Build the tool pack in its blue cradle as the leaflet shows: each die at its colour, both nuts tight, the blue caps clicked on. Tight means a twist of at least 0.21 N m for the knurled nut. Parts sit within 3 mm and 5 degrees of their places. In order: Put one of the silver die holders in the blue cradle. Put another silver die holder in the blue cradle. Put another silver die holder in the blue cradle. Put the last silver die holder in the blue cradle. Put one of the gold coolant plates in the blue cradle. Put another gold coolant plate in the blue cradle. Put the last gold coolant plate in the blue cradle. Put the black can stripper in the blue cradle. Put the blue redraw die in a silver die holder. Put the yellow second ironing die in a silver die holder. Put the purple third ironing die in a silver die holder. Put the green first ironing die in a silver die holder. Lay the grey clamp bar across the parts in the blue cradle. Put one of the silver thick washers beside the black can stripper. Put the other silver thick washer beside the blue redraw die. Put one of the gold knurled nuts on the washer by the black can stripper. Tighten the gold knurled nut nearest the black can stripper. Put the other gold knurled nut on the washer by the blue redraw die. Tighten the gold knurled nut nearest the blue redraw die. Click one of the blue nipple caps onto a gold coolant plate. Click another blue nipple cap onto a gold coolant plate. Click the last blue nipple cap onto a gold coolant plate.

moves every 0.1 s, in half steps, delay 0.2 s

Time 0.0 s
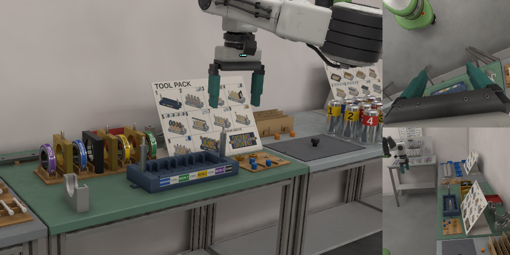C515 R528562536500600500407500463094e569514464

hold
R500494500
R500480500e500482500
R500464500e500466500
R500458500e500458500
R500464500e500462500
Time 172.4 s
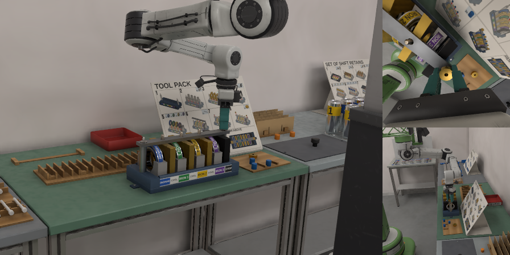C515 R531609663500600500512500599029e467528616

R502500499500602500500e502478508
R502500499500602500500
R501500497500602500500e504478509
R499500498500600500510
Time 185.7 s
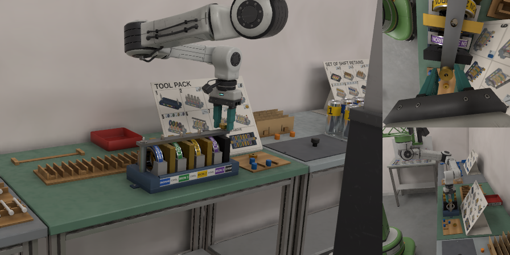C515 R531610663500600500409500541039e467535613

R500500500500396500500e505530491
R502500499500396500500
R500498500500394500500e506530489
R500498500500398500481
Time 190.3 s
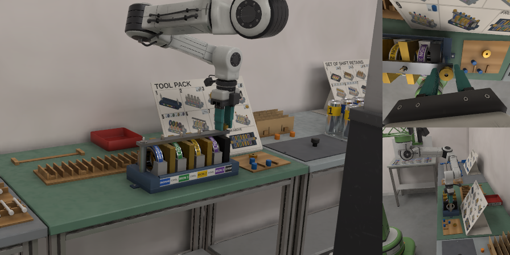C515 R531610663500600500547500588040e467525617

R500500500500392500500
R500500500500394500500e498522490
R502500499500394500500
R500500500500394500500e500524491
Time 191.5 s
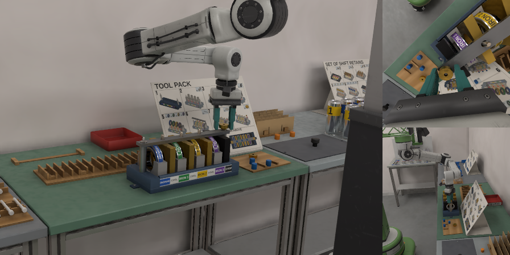C515 R531610663500600500406500465040e468543610

R500500500500410500500
R501500497500432500500e505522491
R500498500500462500500
hold
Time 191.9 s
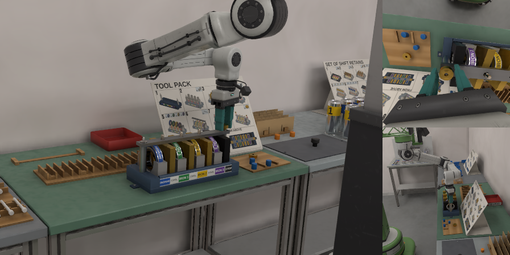C515 R531610663500600500451500413040e469549608

R502500499500498500500
hold
hold
hold
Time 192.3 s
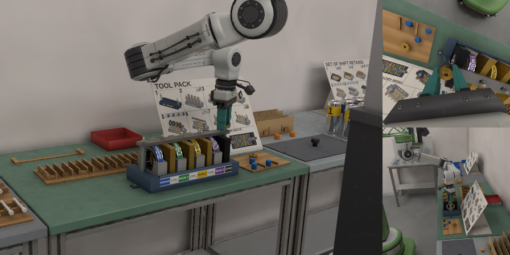C515 R531610663500600500461500408031e470549608

R502500499500528500500
R502500499500558500500
R502500499500582500500e492468510
R502500499500598500500
R501500497500606500500
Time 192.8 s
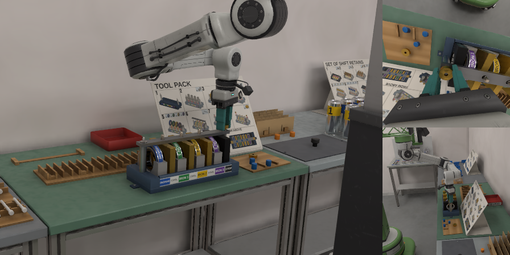C515 R531610663500600500437500422031e469546609

R501500497500608500500e492464512
R501500497500608500500
R501500497500608500500
R501500497500608500500e497466512
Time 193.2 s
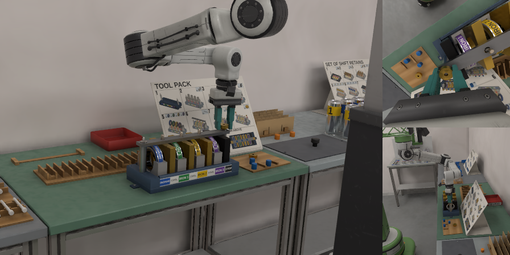C515 R531610663500600500401500490031e467538612

R499500498500608500500
R499500498500608500500
R499500498500606500500e501474511
R499500498500590500500
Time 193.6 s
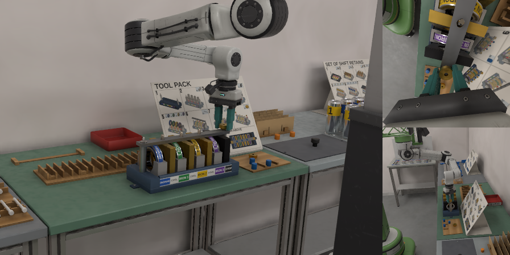C515 R532610663501600500424500565031e467532615

R499500498501572502500
R497500499501556502500
R497500499500548500500
R497500499500544500500e499486503
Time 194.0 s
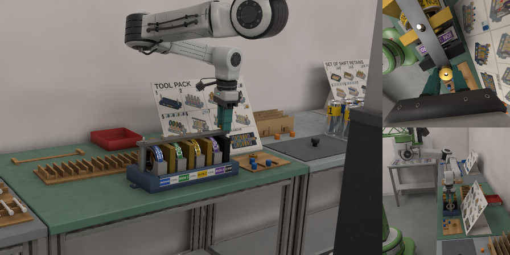C515 R532610663500600500476500597031e467529616

R497500499501542502500
R497500499501542502500
R497500499500542500500
R497500499500542500500
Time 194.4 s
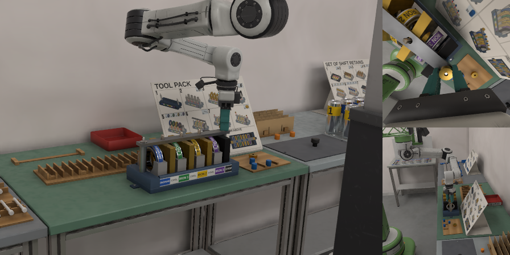C515 R532610663500600500509500600031e467526617

R498500501501540502500
R498500501501542502500e500486504
R498500501500542500500
R498500501500542500500
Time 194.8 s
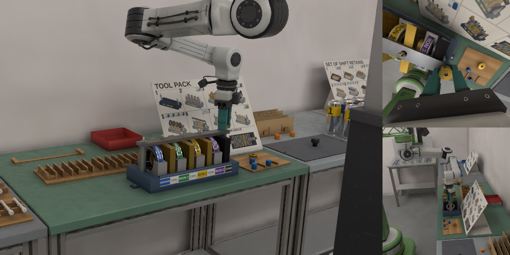C515 R532610663500600500540500592031e468524618

R498500501500542500500
R498500501501542502500
R498500501501542502500e503486507
R498500501500542500500
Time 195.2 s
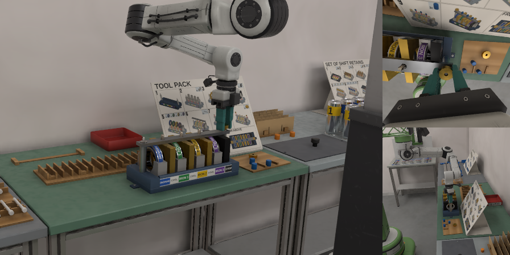C515 R532610663500600499567500575031e468523618

R498500501500542500500
R498500501500542500500
R498500501501542502500
R498500501501542502500
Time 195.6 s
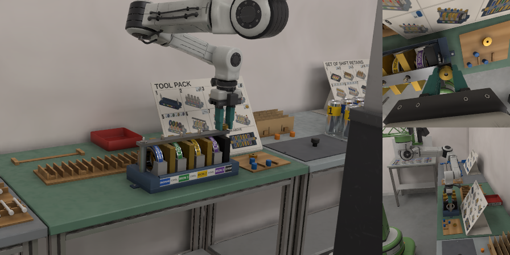C515 R532610663500600499587500550031e468521619

R500500500500544500500e502490504
R500500500500544500500
R500500500500542500500
R500500500500542500500
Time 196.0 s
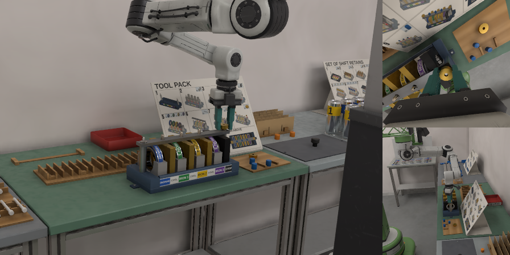C515 R531610663500600500598500520030e469519620

R500500500500540500500
R500500500500526500500
hold
R500500500500496500500
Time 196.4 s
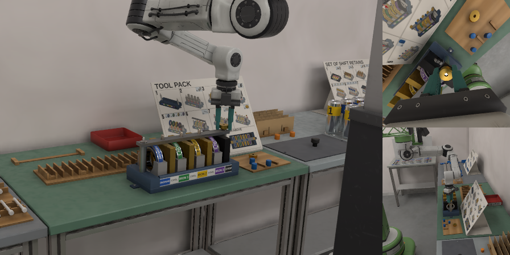C515 R531610663500600500600500492029e469519620

hold
hold
hold
hold
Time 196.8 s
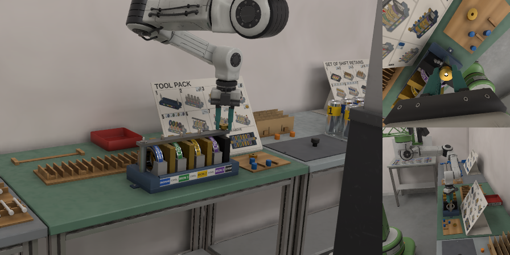C515 R531610663500600500600500492029e469519620

R500500500500504500500
R500500500500510500500
R500500500500514500500
R500500500500514500500
R500500500500512500500
R500500500500510500500
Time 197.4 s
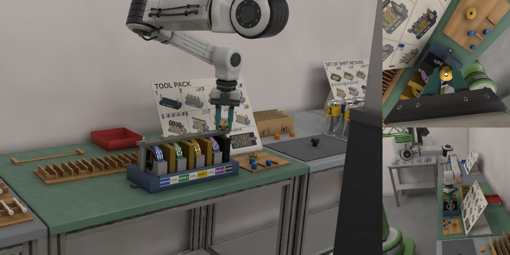C515 R531610663500600500599500486029e469519620

R500500500500508500500
hold
hold
R500500500500504500510
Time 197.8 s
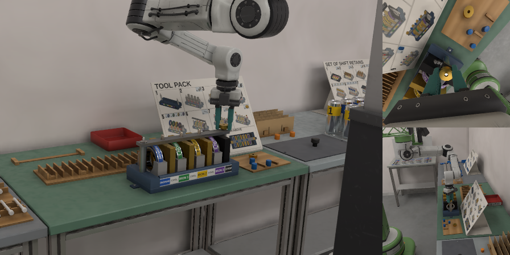C515 R531610663500600500598500482029e469519620

hold
hold
hold
hold
hold
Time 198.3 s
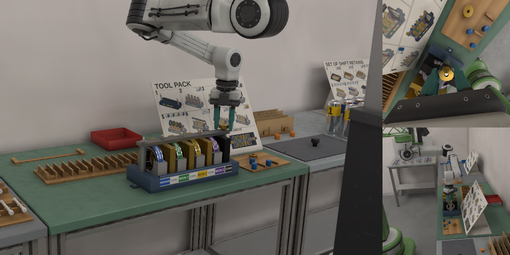C515 R531610663500600500598500481039e469519620

R502484499
R500458500
R503440501500496500500e497460499
R507440506500488500500e502460504
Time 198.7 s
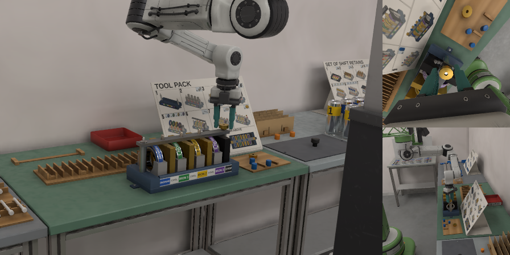C515 R531606663500600500598500480039e468517620

R516454515500476500503
R524478522500464500500
R533502529500454500500
R538522533500444500500e536522539
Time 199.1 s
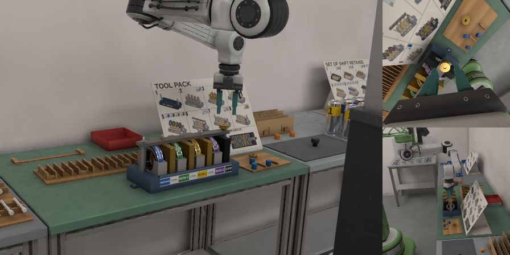C515 R534596665500600500600500493039e469511621

R540534539500438500500e541530541
R542540538500438500500e543532540
R542542538500438500500
R542542538500436500500
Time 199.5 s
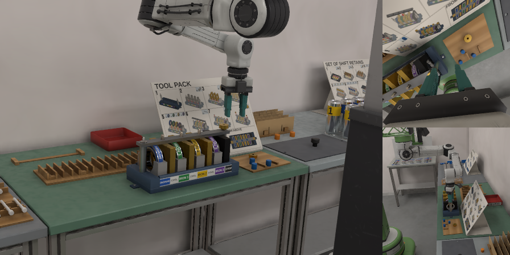C515 R543603674500600500591500541042e478517631

R540538539500436500500
R541540536500438500500e549534530
R542542538503438501500e551530529
R542542538503438501500e551536525
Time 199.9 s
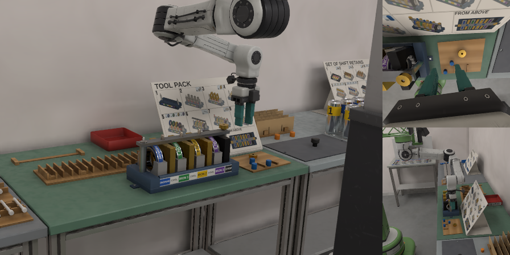C515 R552612682500600499562501578042e489526638

R536548534500444500500e549538519
R531560528500452500500e550540517
R523562520502466499500
R511556510502482499500
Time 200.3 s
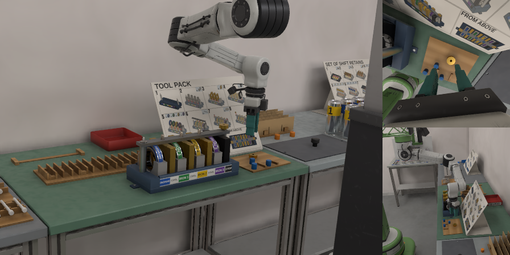C515 R560623690500600499525501597042e500534642

R503538503
hold
R500502500
hold
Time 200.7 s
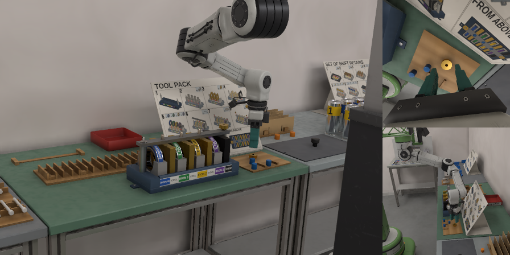C515 R561632691500600499517500599042e504540642

hold
R500518500
R500538500
R502544499501498502500
R500536500
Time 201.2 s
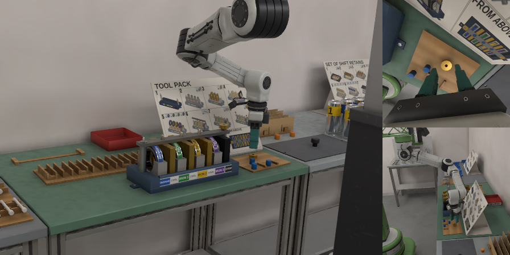C515 R561634691500600500517500598042e505543642

R500528500500500500500
R500518500e506506499
R500510500
R500502500
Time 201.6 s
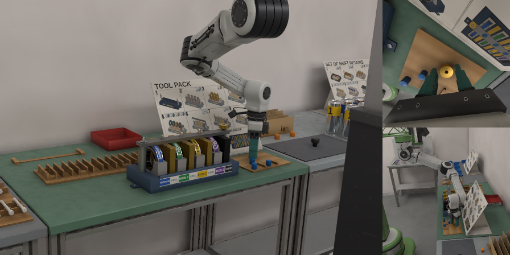C515 R561642691500600500517500599042e507546642

hold
R500498500500500500460
R500500500500500500460
R500500500500500500460
hold
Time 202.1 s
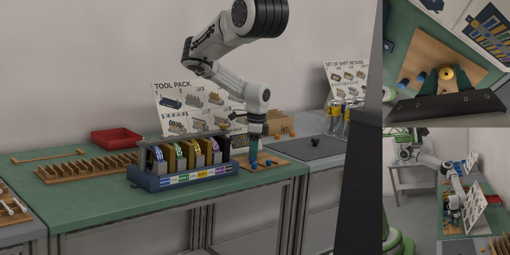C515 R561643691500600500517500599042e508546642

R500500500500500500465
hold
hold
hold
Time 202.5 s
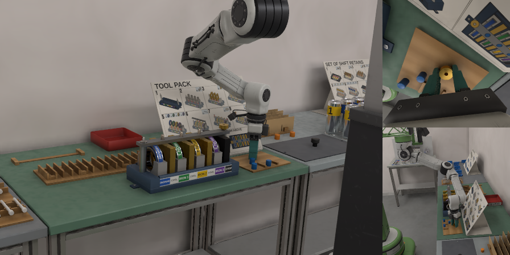C515 R561643691500600500517500599031e508546642

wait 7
Re498508496
Re497522488
Re496534482
Re498536481
R500498500e497534479
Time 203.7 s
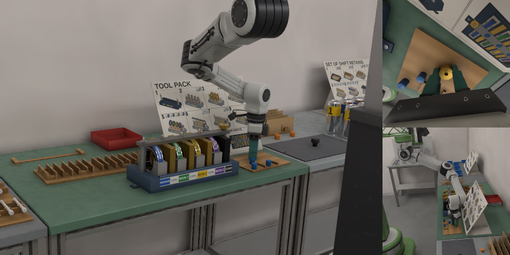C515 R561643691500600500517500599031e507550639

R499478498e490522483
R500448500e481496493
R500416500e474468506
R500394500e472452511
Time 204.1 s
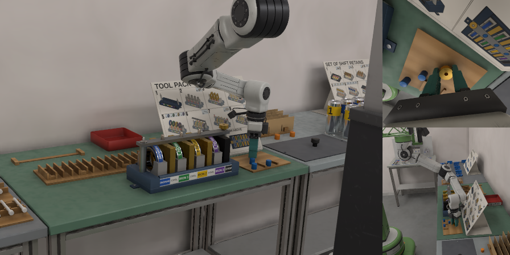C515 R561638691500600500517500599031e505554636

R500384500e473444513
R497382499e475442514
R489394490500494500500e469450504
R474412477500488500500e458460491
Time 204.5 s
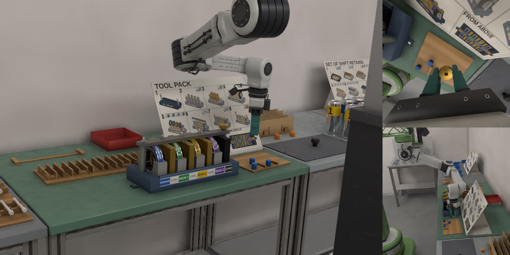C515 R561617691500600500517500599031e500546638

R448442460498476501500
R427470443497464499500
R413488430499456498500e414502429
R408496426500454500500e413494421
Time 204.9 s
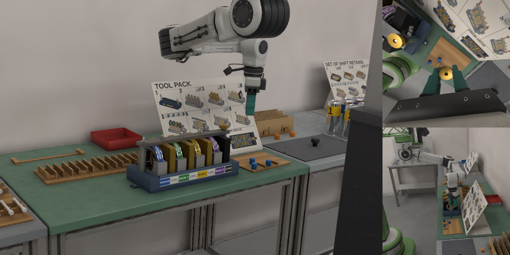C515 R551600683500600500499500600031e486538632

R407498424498454501500e420500414
R405500423498452501500e427506404
R405500423498452501500e431508395
R407500424499454498500e441506391
